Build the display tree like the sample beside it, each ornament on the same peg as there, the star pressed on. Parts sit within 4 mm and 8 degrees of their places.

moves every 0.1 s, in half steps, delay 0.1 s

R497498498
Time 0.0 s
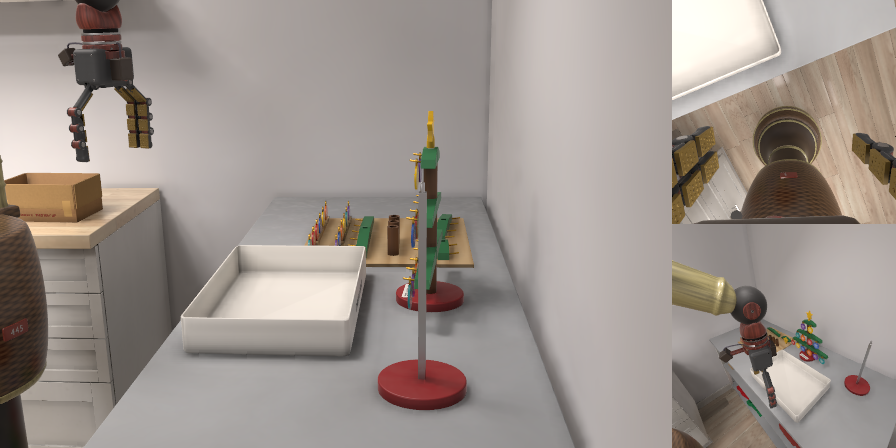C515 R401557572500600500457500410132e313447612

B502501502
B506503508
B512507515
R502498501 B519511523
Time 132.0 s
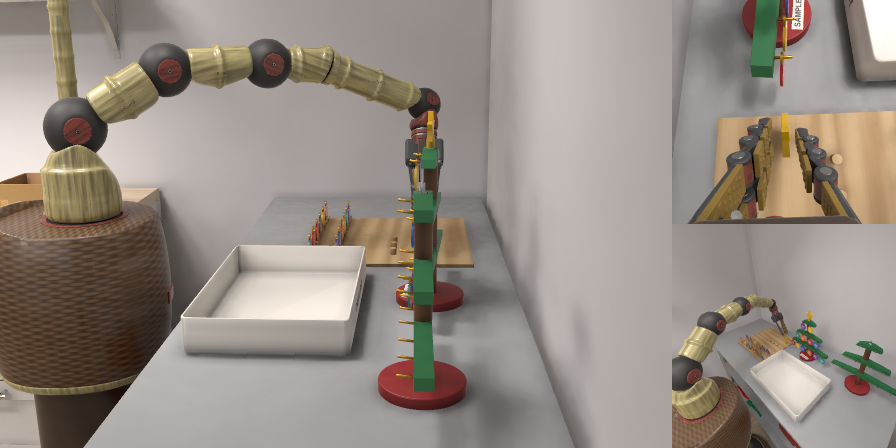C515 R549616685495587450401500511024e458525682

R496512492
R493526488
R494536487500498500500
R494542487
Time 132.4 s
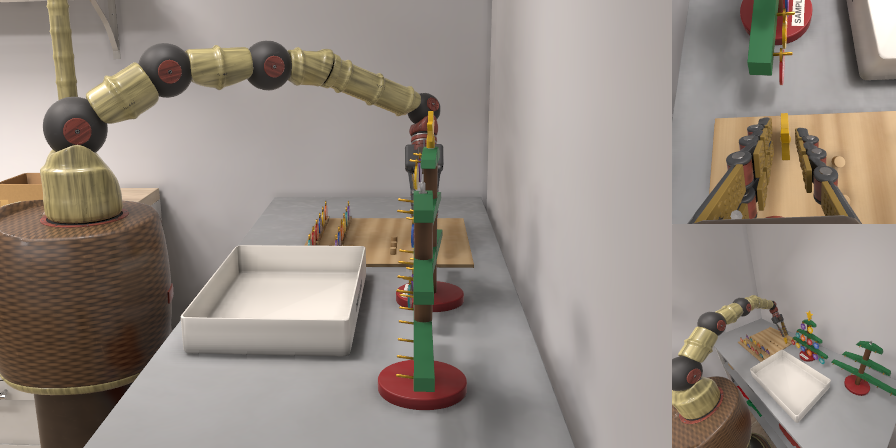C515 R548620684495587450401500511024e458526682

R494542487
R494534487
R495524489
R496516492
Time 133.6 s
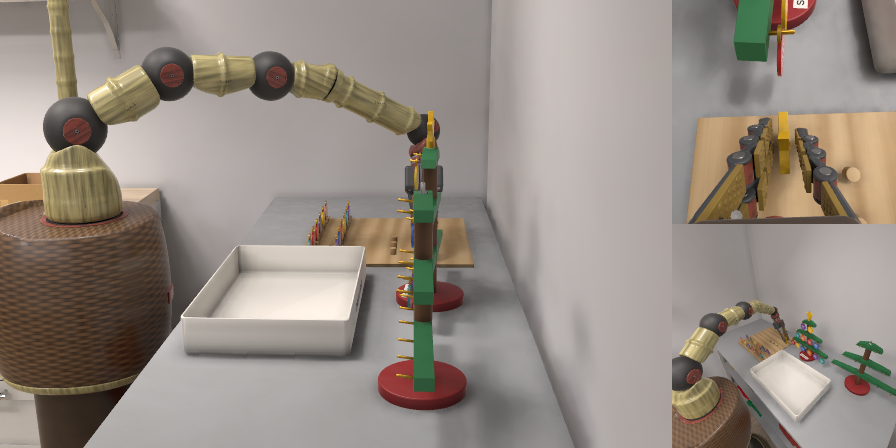C515 R548632682495586450401500510022e459532681

hold
hold
hold
hold
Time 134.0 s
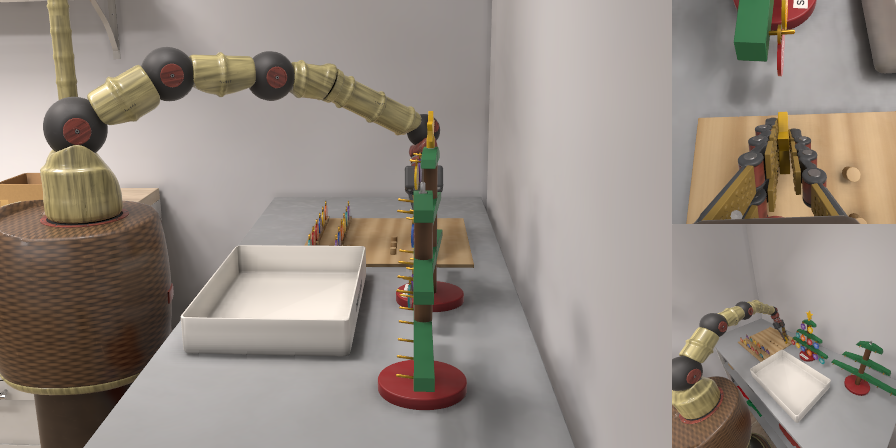C515 R548632682495586450401500510010e459532681

hold
hold
R497486498
R497474498
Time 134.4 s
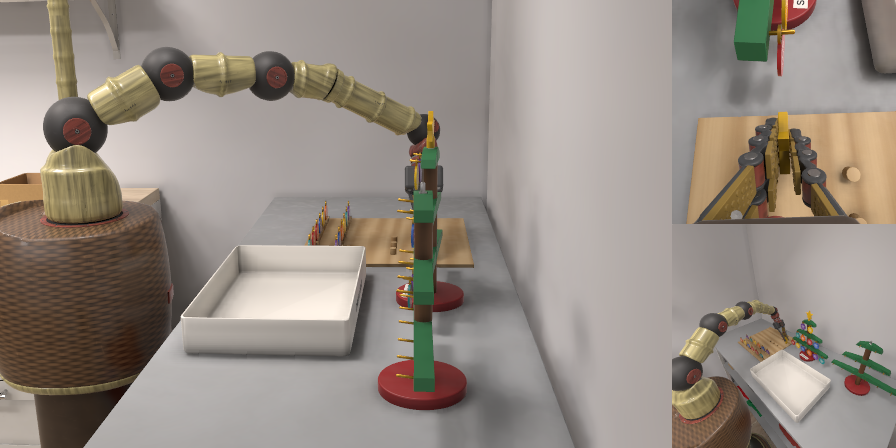C515 R548631682495586450401500510009e459532681

R495458497
R495444497
R498422496
R496404495
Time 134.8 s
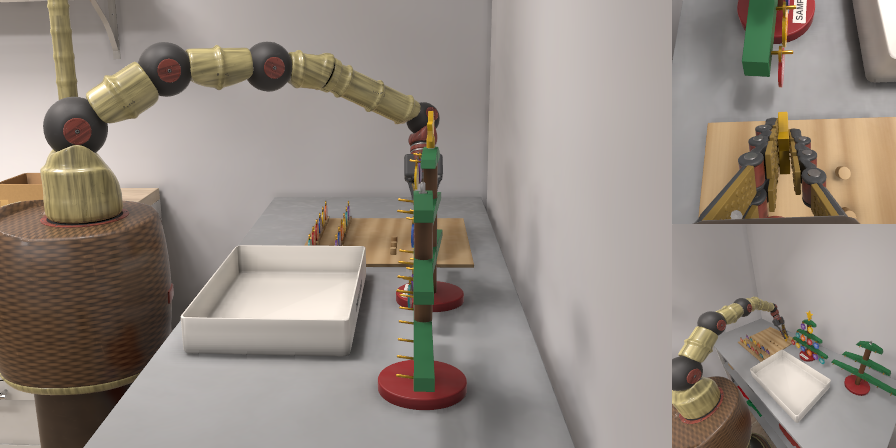C515 R548622681495586450400500510009e458527681

R492394490
R484390480
R475396462
R464408442
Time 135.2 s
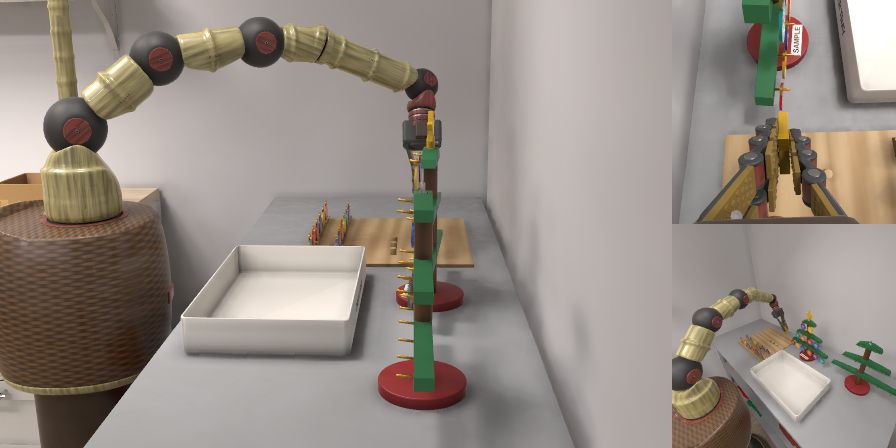C515 R546601679496587450400500510009e454513678

R452428425
R447444414
R444458407
R444462407
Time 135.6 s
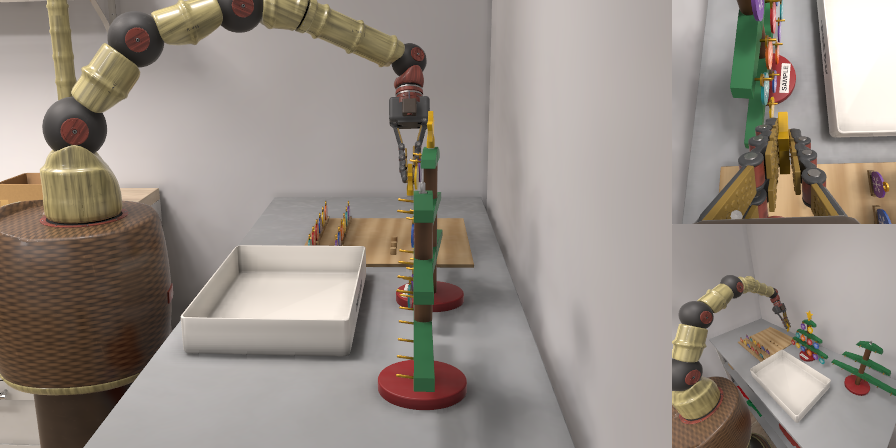C515 R537587663496587450400501510009e445494670

R441464408
R442462406
R446462404
R450462402
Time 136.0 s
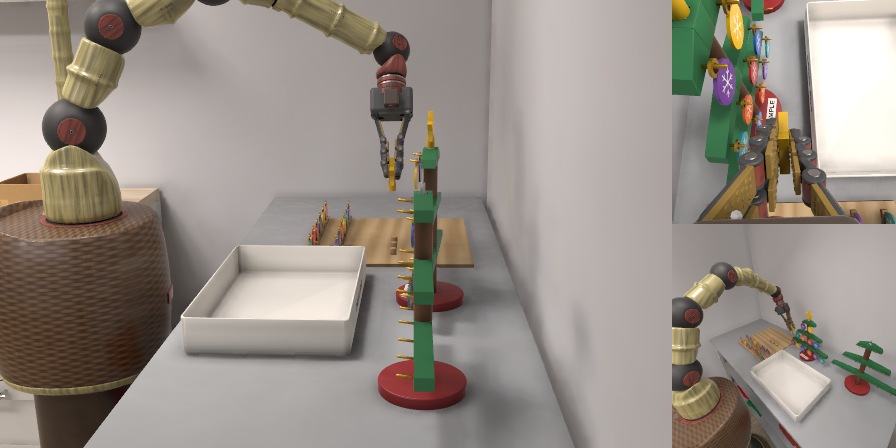C515 R525580644496587450400500510009e434480659

R457462399
R462460398499502502500
R471460396
R477460393
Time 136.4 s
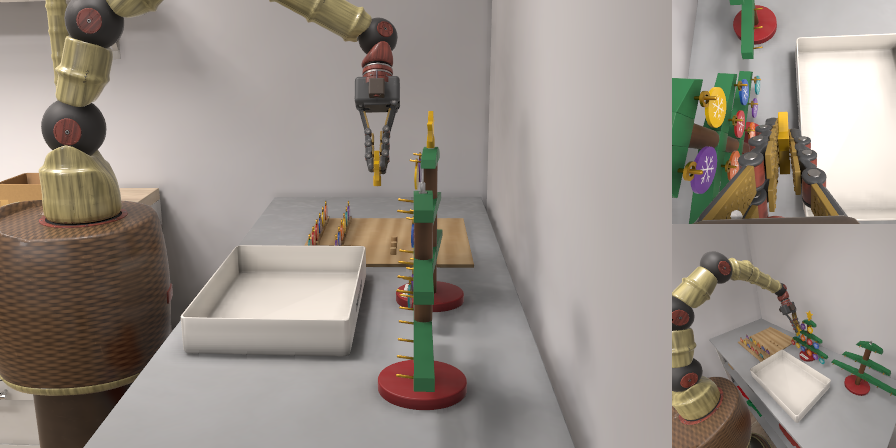C515 R516573623495587450401500510009e424471650

R486460392
R493460392
R500460392
R507460392498502499500
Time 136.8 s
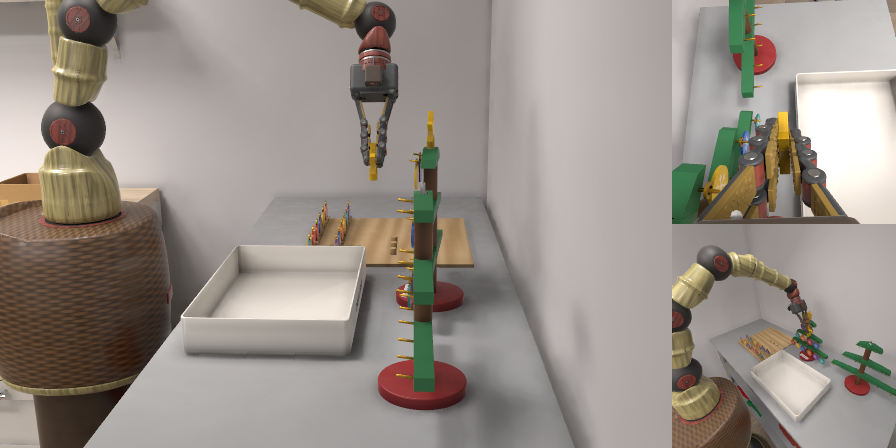C515 R514565600494587451401500511009e420468641

R515462395
R521462396e527522460
R526462397e532526459
R527462398e537528455
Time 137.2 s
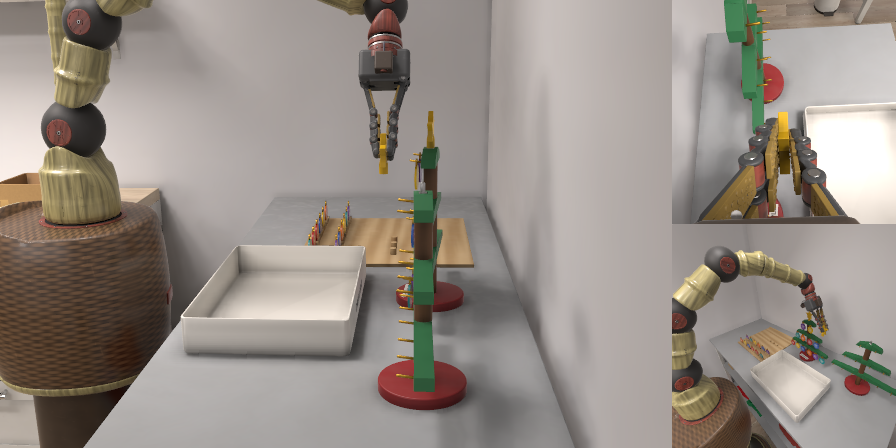C515 R518558578494587451401500512009e422469632

R527460398e541530453
R527464398e543536454
R526468397e543542450
R521470396
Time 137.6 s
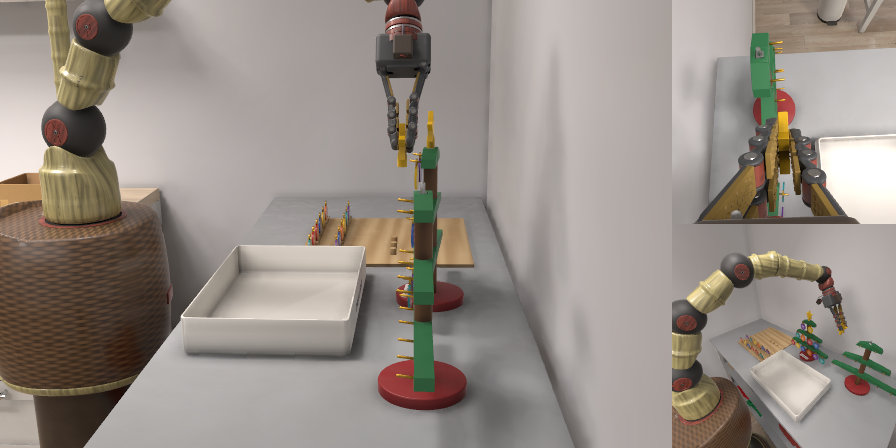C515 R525550555494587451401500512009e428474622

R515478395
R508484395
R502490403
R496494416
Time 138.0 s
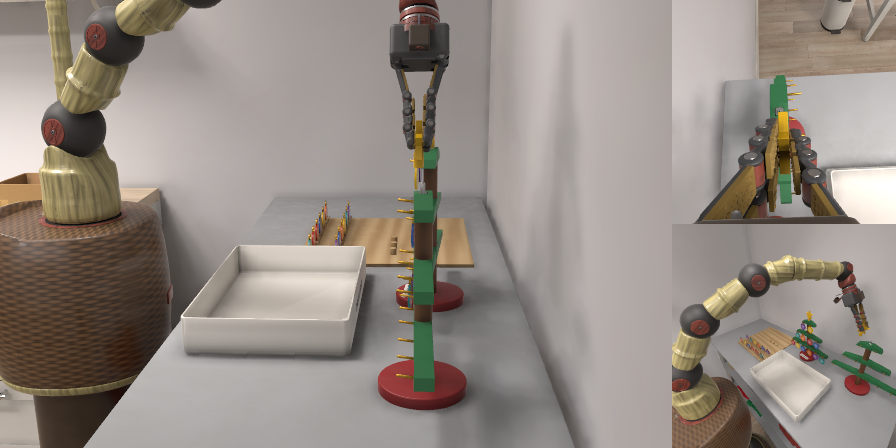C515 R529547532494587451401500512009e435482611

R494498433
R493500450
R492500468
R493498481
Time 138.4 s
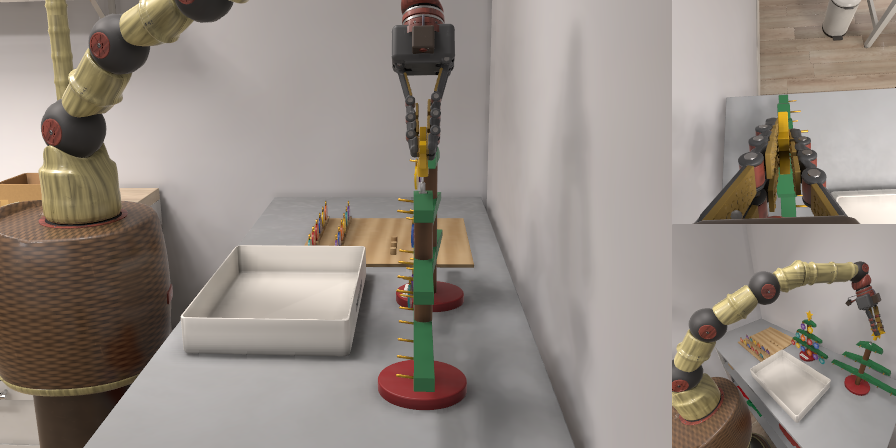C515 R528547518494587450401500511009e438488603

R494498494
hold
hold
hold
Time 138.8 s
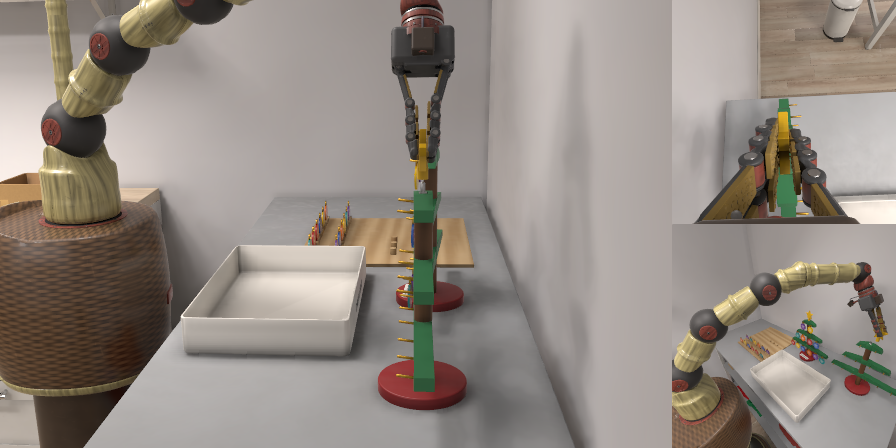C515 R528548517495586450401500511009e438489601

R496496502
hold
R496496507
hold
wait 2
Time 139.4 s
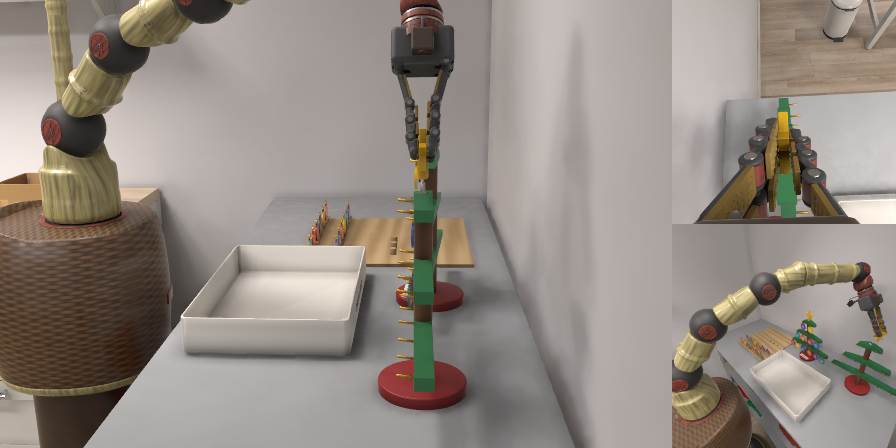C515 R528548517495586450401500511009e438489602

hold
R498498511
R498498518
R499500526498500499500
R500502529
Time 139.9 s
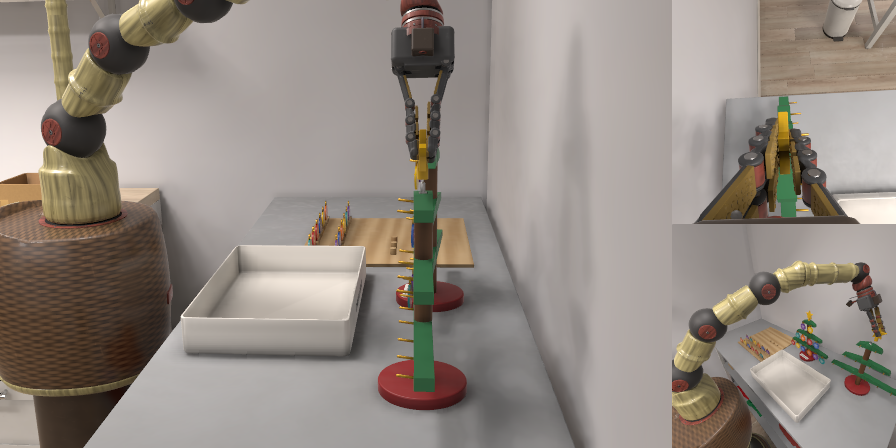C515 R528548519494586450401500511009e438488602

R500506522
R498508511
R496512502
R497508501
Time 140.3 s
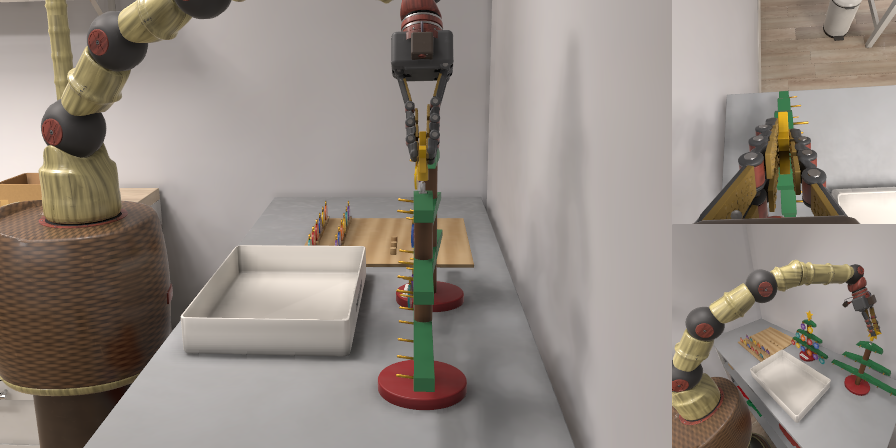C515 R528550523495586449401501511009e437487605

R496504502
hold
hold
hold
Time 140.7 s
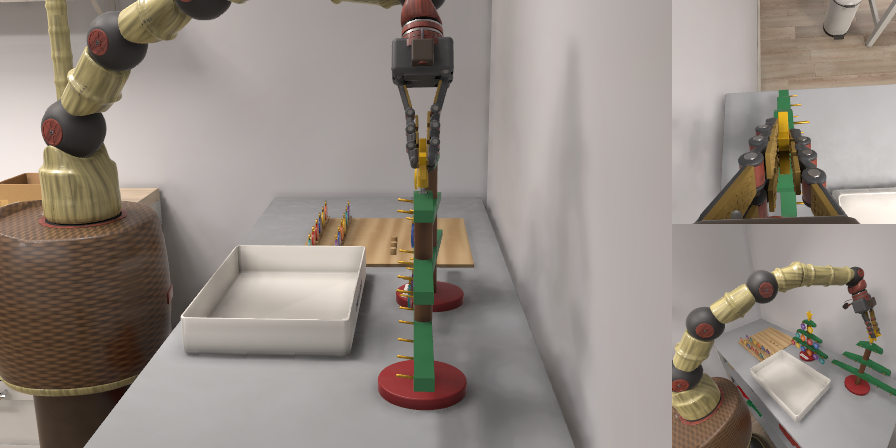C515 R528552522495586450401501511009e437487604

R498500503
R498504503
R498510503
R496514502
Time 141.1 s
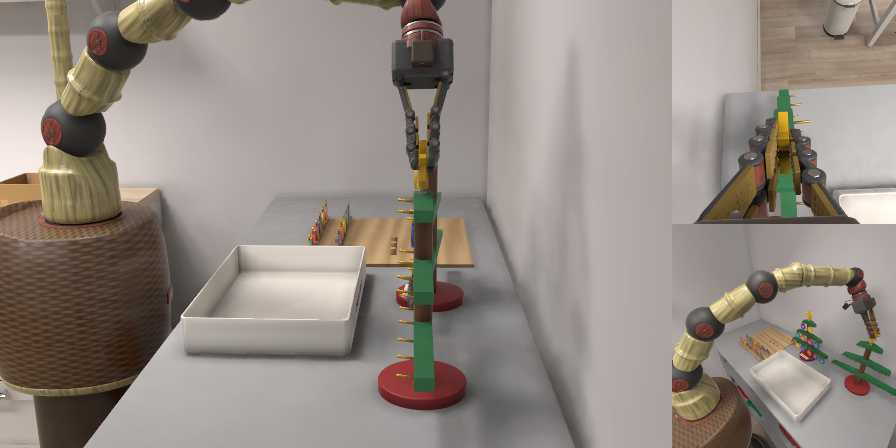C515 R528553522495586450401501511009e437488604

R496516502
R498520503
R498524503
R498528503
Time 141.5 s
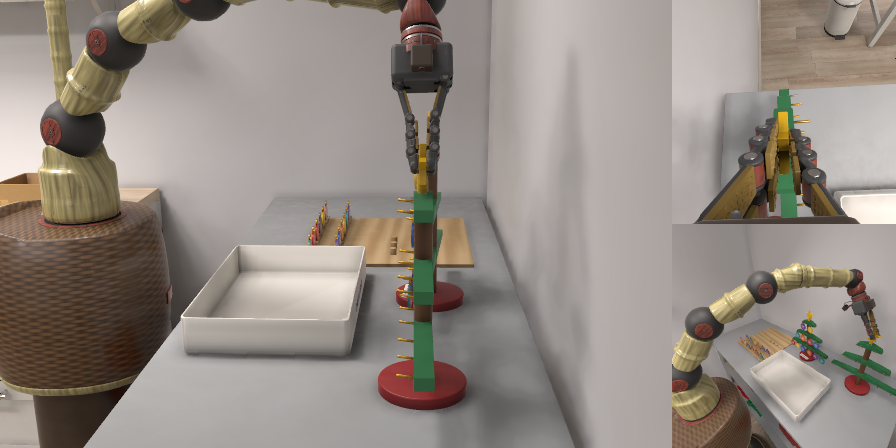C515 R528554522495586449401501511009e437488604

hold
hold
R498524503
R498518503
R498508503
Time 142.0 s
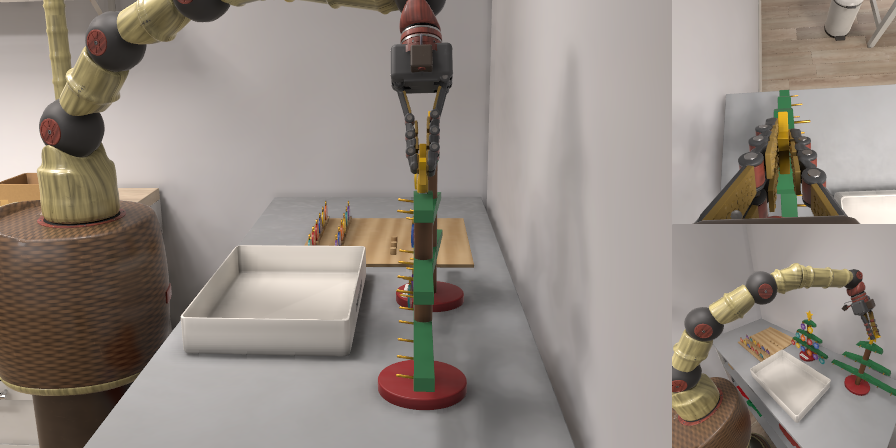C515 R528554522495586449401501511009e438489604

R497500505
R497494505
R497492505
R497490505
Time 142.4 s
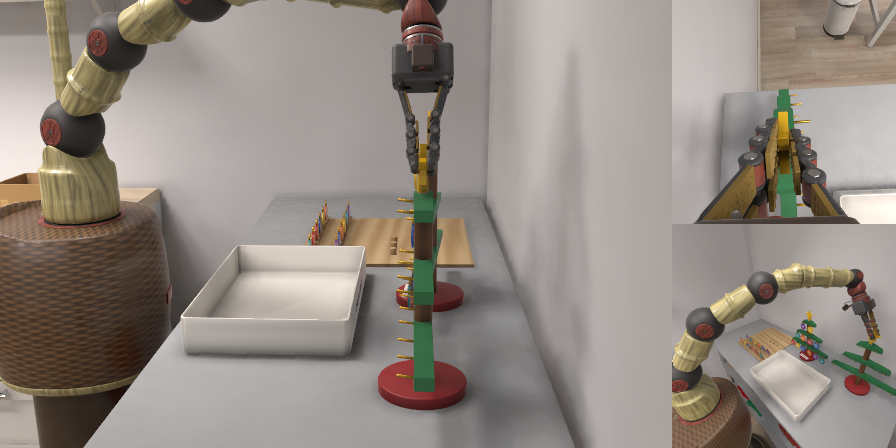C515 R528554522495586449401501511009e438488604

hold
hold
R497490505500500500515
hold
hold
